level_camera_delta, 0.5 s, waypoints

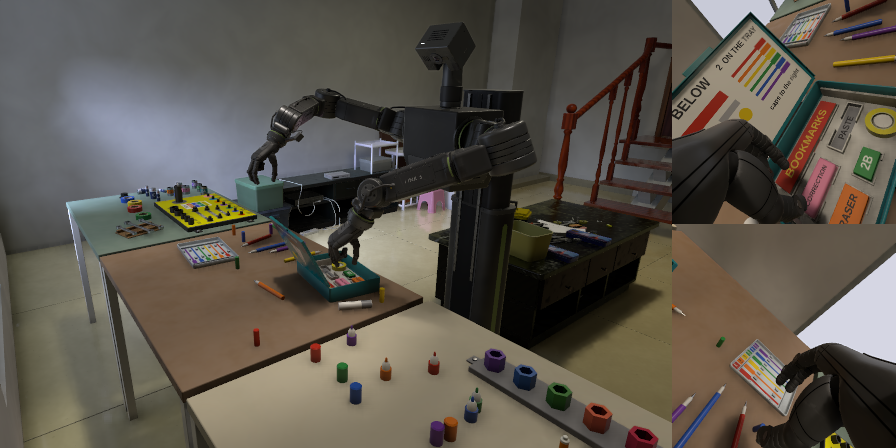R -220 301 1361, 0 100 0, -82 0 -57, 44, tips 13 11 104, 20 67 105, 5 68 105, -9 34 55, -18 33 50. L 23 438 1033, 15 98 12, 99 -15 -2, 18, tips 12 -18 104, 13 -60 105, 6 -37 62, -8 -34 54, -19 -33 48. Base. Camera 517, 0 31 95, 100 0 0

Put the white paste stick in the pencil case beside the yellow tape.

R500500500500500500501t500500500i500500500m500499500r500500500l500500500 L510506453497585512500t500500500i500500500m500500501r500500502l500500502 B500500500
